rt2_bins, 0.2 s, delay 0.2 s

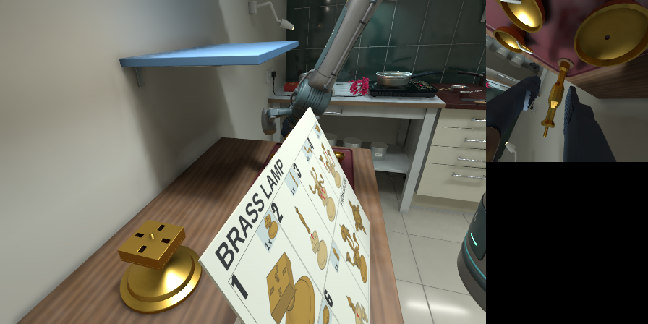R 687 -141 92, 55 -54 -64, 70 71 0, 46. Base. Camera 314 626 412, 53 -72 -45, -82 -57 -5

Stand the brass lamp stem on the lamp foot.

0 136 118 123 128 128 128 126 128 128 128
